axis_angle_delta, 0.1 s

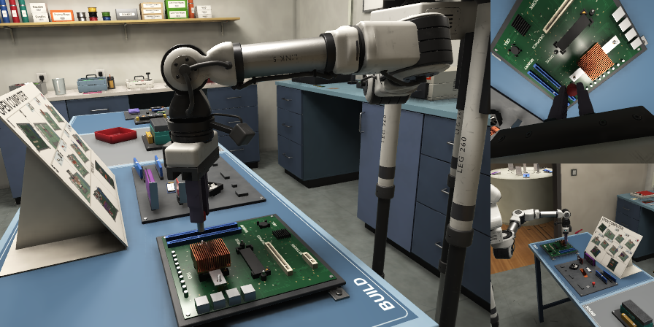R 760 294 86, 0 -1 -100, 42 91 -1, 17. Base. Camera 805 848 335, -21 -93 -30, -97 23 -5

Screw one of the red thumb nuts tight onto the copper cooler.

position: 0.1 0.5 -0.8; rotation: 0.42 -0.16 0.89 1.1; gripper: 0.0
base: 0.0 0.0 0.0
